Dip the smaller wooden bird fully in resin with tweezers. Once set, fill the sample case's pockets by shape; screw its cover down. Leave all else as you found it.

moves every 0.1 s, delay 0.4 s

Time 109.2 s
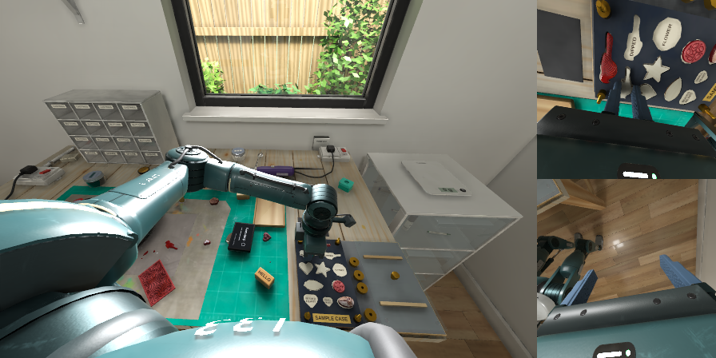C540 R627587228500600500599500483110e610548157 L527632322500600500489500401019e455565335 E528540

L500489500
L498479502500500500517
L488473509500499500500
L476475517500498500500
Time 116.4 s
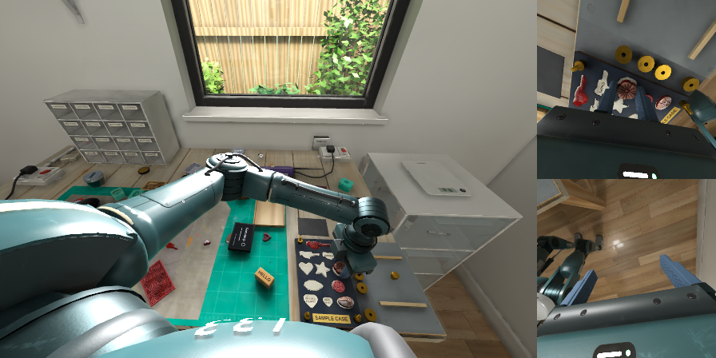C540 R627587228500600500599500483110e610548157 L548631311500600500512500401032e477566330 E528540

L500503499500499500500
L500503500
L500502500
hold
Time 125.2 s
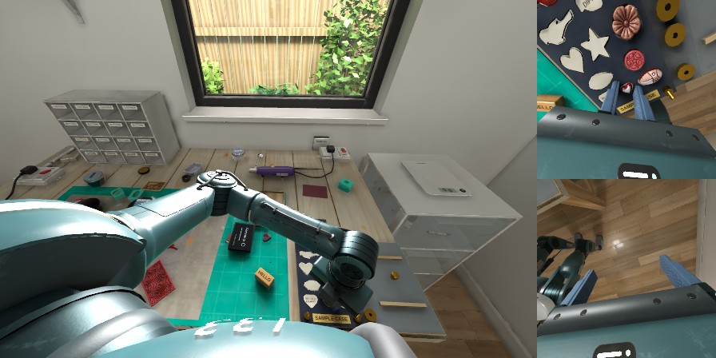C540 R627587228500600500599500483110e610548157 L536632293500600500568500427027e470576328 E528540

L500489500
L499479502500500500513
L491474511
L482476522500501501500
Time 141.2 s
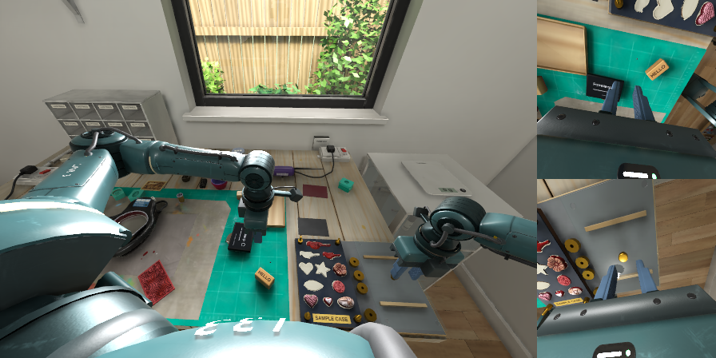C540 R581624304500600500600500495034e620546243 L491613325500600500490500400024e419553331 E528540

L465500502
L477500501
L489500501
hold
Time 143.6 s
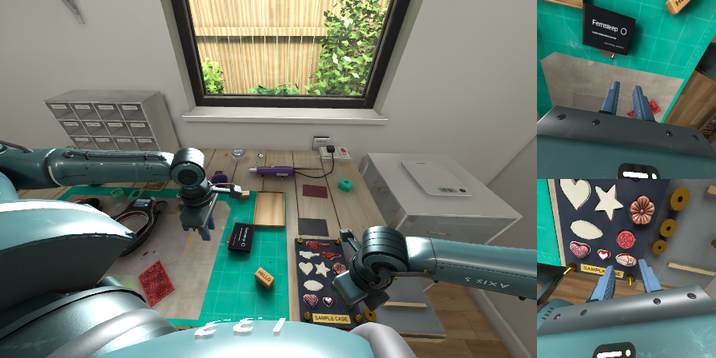C540 R545628290500600500592500539042e608549258 L459613328500600500491500400024e388546308 E528540

hold
R500505502
R500509504
R500509504
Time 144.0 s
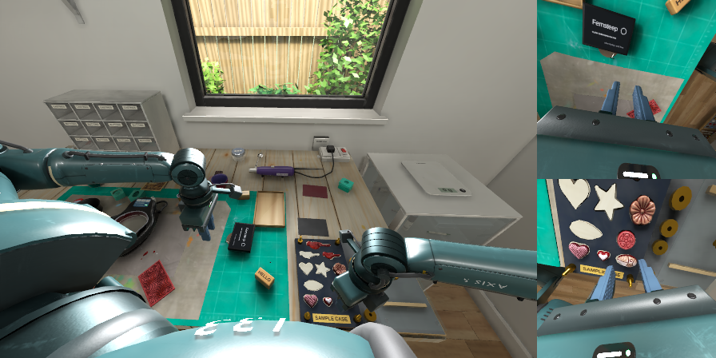C540 R545628290500600500592500539042e608550258 L459613328500600500491500400024e388546308 E528540

R500507502
hold
hold
R499500500
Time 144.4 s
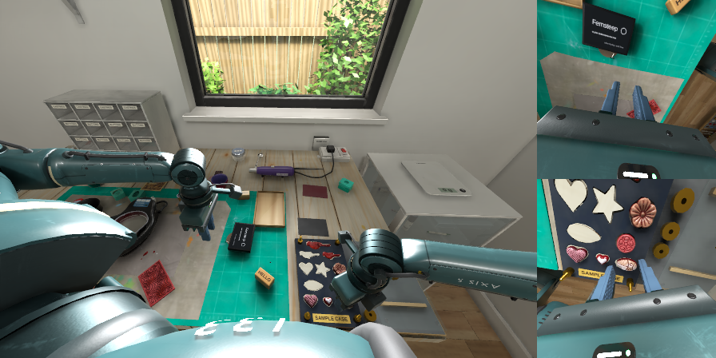C540 R545630292500600500592500539042e608551259 L459613328500600500491500400024e388546308 E528540

R499500500500500500491
hold
hold
hold
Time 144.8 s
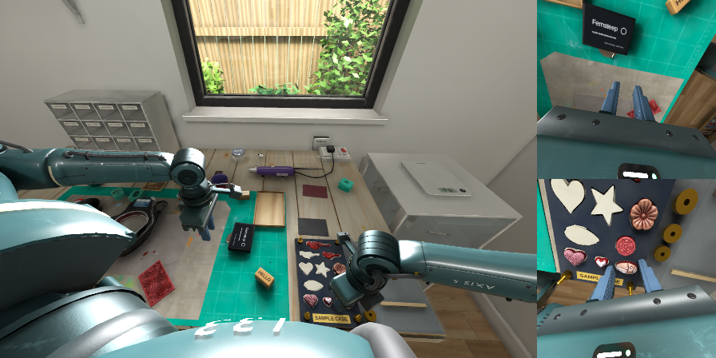C540 R545632292500600500592500539042e607552259 L459613328500600500491500400024e388546308 E528540

hold
hold
R500500500500500500506
hold
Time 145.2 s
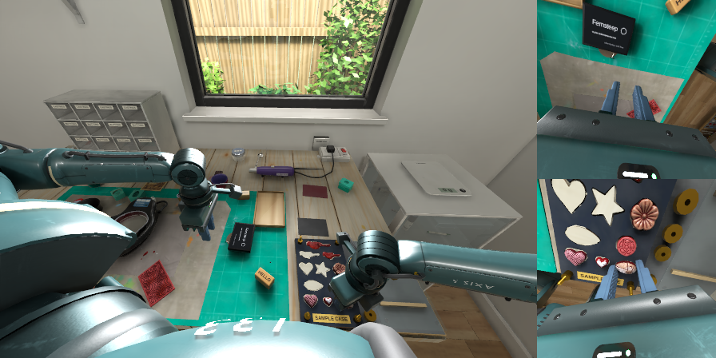C540 R545632292500600500592500539033e607552259 L459613328500600500491500400024e388546308 E528540

hold
hold
R500498500
R500490500
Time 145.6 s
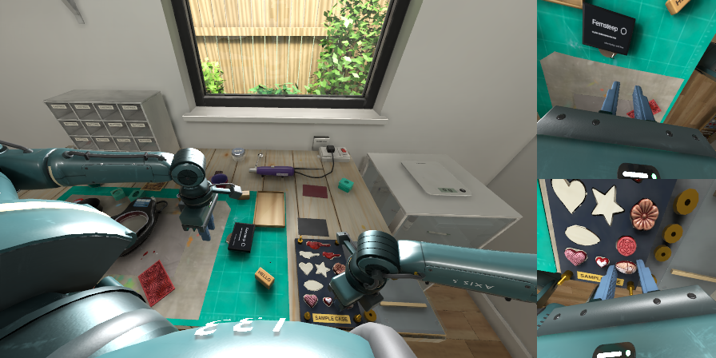C540 R545632292500600500592500539038e607552259 L459613328500600500491500400024e388546308 E528540

R502480501500501500495
R511474504500504500500
R522474509500508500500
R535483515500512500500
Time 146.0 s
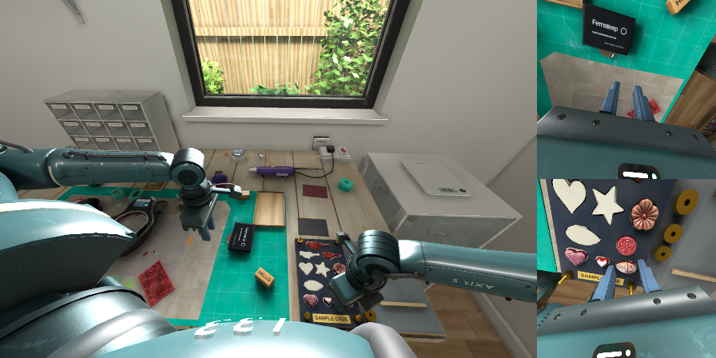C540 R545631292500600500592500539039e607552259 L459613328500600500491500400024e388546308 E528540

R544495518500516500500
R547500519500517500500
R547501518500517500500
R545502518500516500500
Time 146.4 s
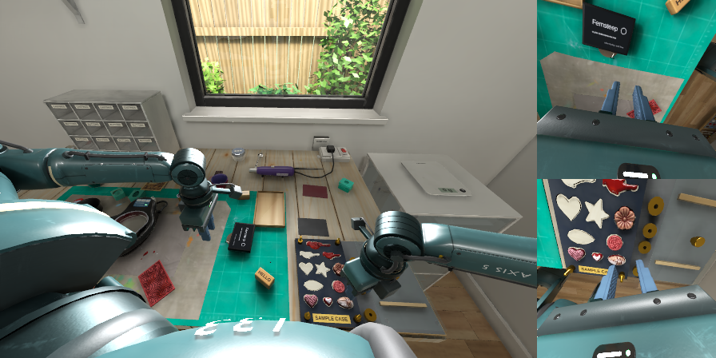C540 R551620295500600500595500531034e611546256 L459613328500600500491500400024e388546308 E528540

R539505515500514500500
R524510510500509499500e501502498
R509513504e498503503
R501510501
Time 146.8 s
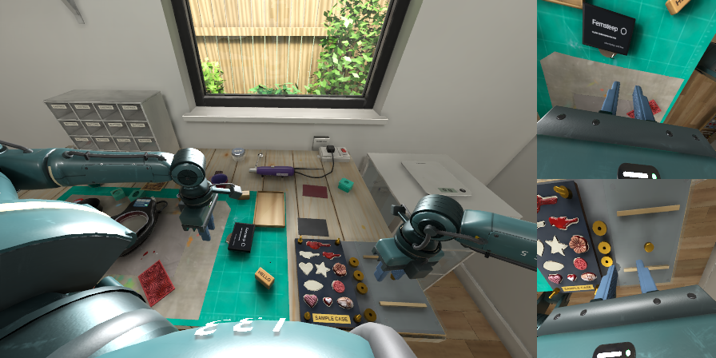C540 R572620303500600500600500506034e617545247 L459613328500600500491500400024e388546308 E528540

hold
R500500500
hold
hold
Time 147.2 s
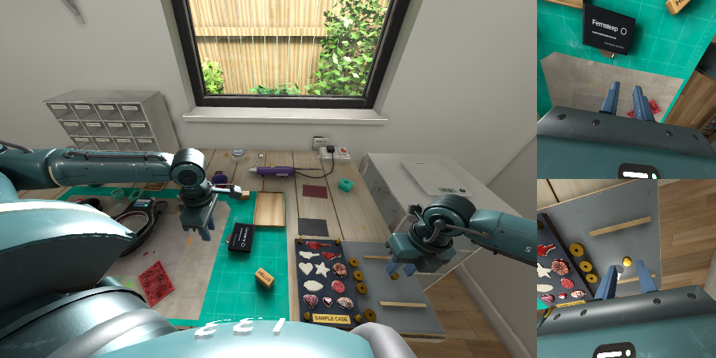C540 R581624306500600500600500495034e618547245 L459613328500600500491500400024e388546308 E528540

hold
R500507500
R501515501500501500500
R500517500
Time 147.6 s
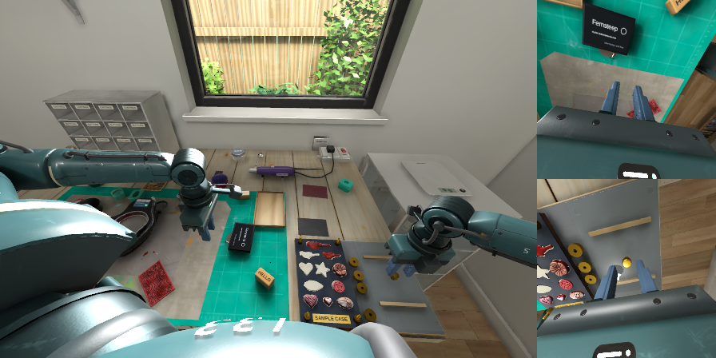C540 R581625306500600500600500496034e618547246 L459613328500600500491500400024e388546308 E528540

R500513500
R500507500
R500503500
hold
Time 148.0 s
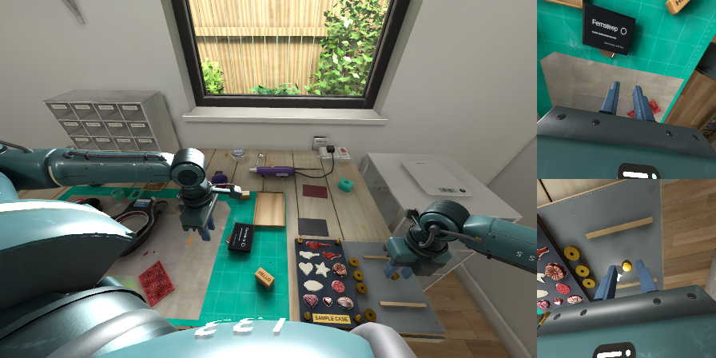C540 R581629306500600500600500495034e618549246 L459613328500600500491500400024e388546308 E528540

hold
R500499500500500500476
hold
hold
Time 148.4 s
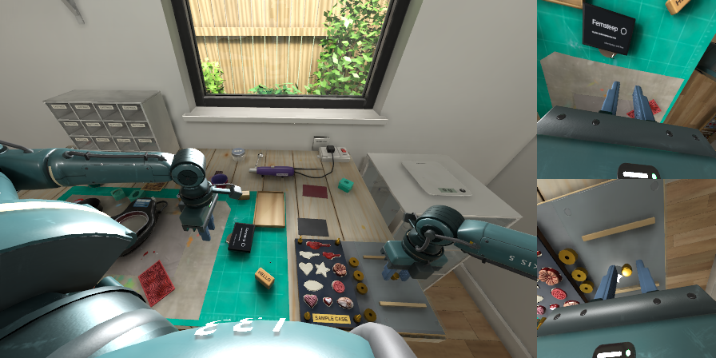C540 R581632306500600500600500495034e617551246 L459613328500600500491500400024e388546308 E528540

hold
hold
hold
R500499500
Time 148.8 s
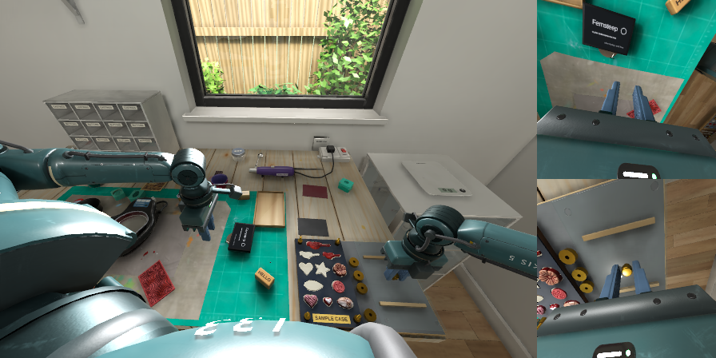C540 R581631306500600500600500495018e617551246 L459613328500600500491500400024e388546308 E528540

R500490500
R499478500
R497470501
R493470501
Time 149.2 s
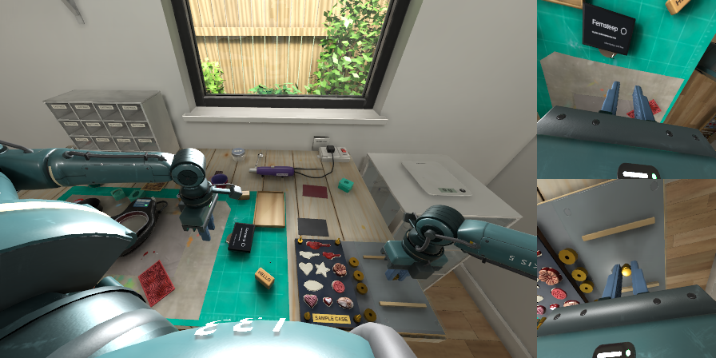C540 R581631306500600500600500495017e617550246 L459613328500600500491500400024e388546308 E528540

R479479501
R464491501
R457499501e484497524
R456500502e482499524 Le500501500
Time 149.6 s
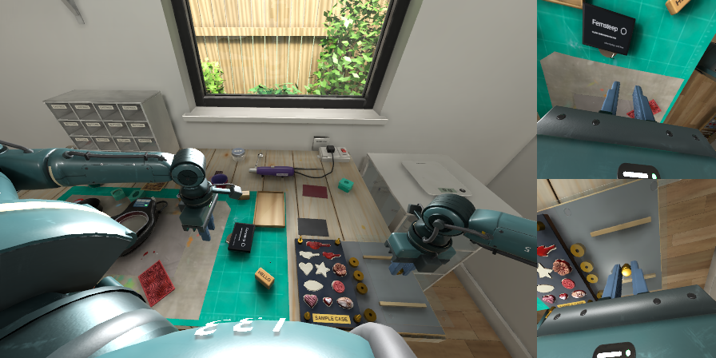C540 R580622306500600500600500495017e618547246 L459613328500600500491500400024e388546308 E528540

R456499501e481503523
R456499501e480501523
R457500501 Le499501500
R458500501
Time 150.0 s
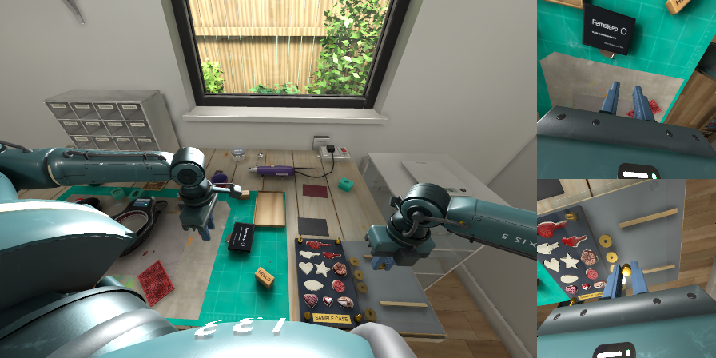C540 R565618307500600500600500495017e614543252 L459612327500600500491500400024e388545308 E528540

R464500501
R472503500
R485505501
R494508500
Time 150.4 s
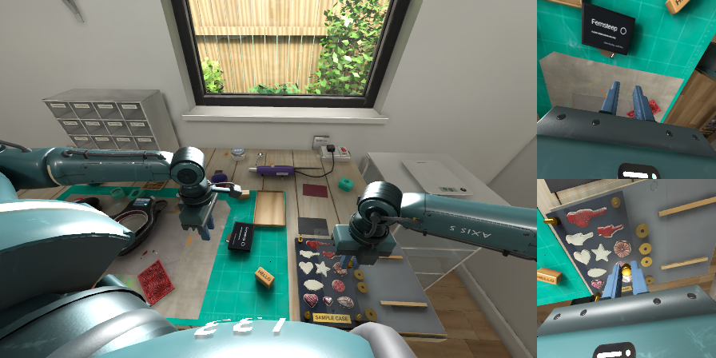C540 R545618307500600499600500495017e605544263 L459612327500600500491500400024e388546308 E528540

R498506500
R500502500501500500500
hold
hold
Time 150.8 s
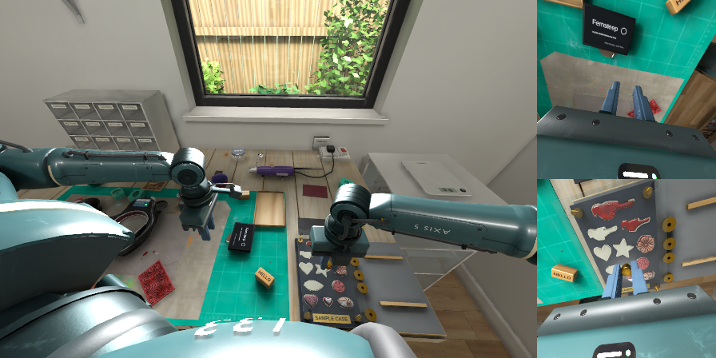C540 R535620308500600499600500495017e597546269 L459613328500600500491500400024e388545308 E528540

hold
hold
R501500500
R501502500
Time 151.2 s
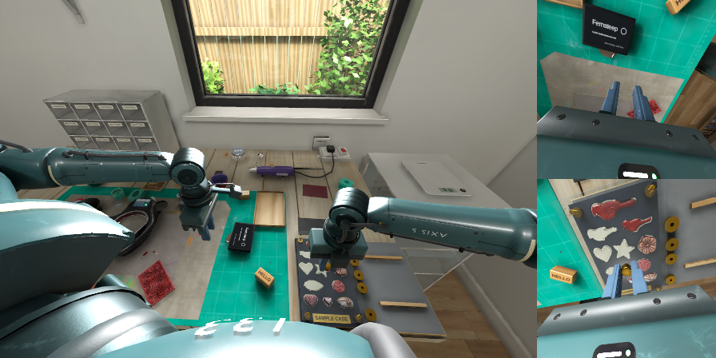C540 R535621308500600500600500495017e597547269 L459613328500600500491500400024e388545308 E528540

R501504500
R500505500
R500505500
R500505499
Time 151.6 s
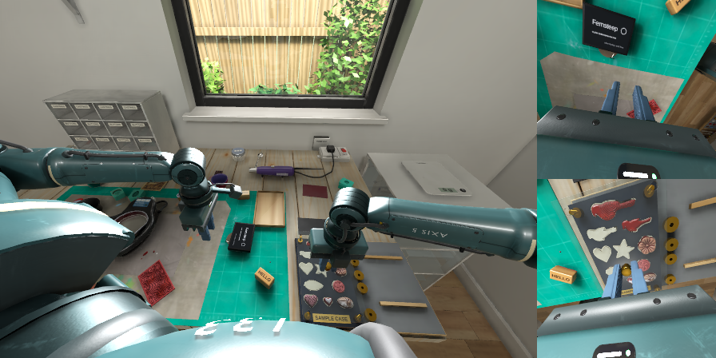C540 R535621308500600500600500495017e597547269 L459613328500600500491500400024e388545308 E528540

R500505499
R500505500
R500505500
R500505500
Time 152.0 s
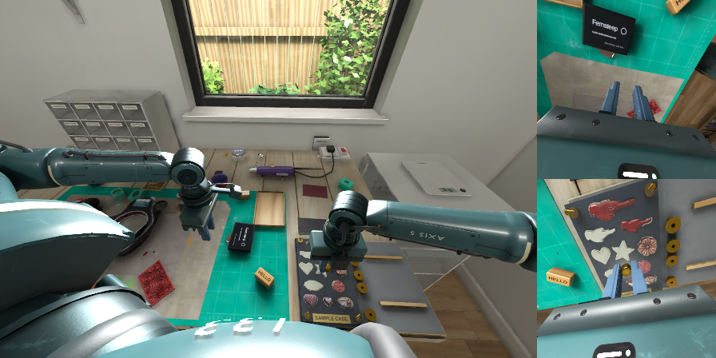C540 R536624308500600500600500495017e597548269 L459613328500600500491500400024e388545308 E528540

R500505500
R500504500
hold
R500500500
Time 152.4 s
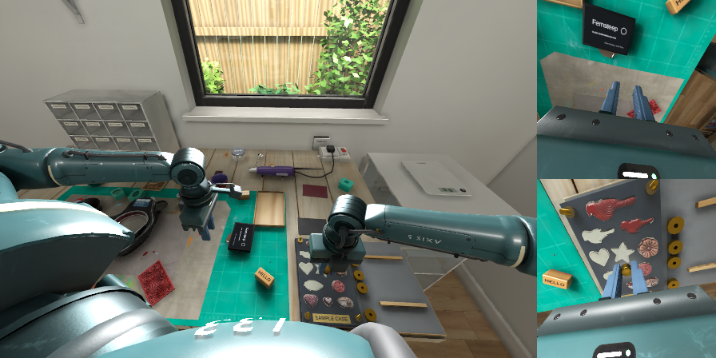C540 R536626308500600500600500495017e596550269 L459613328500600500491500400024e388545308 E528540

hold
hold
hold
hold
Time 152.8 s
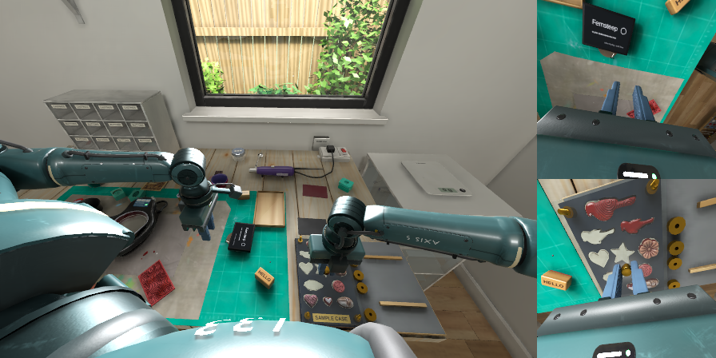C540 R536627308500600500600500495017e596550269 L459613328500600500491500400024e388545308 E528540

hold
R499500500500500500517 L492500500
R499499500 L483500501
R500491500 L476500501
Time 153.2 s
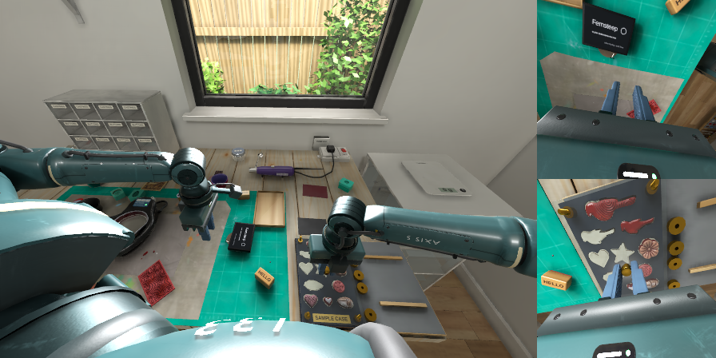C540 R536627308500600500600500495017e596550269 L459613328500600500491500400024e388545308 E528540

R502484500500502500500 L474500501
R509485504500510500500 L477499501
R517491508500519500500 L484499501
R525496511500528499500 L492500501
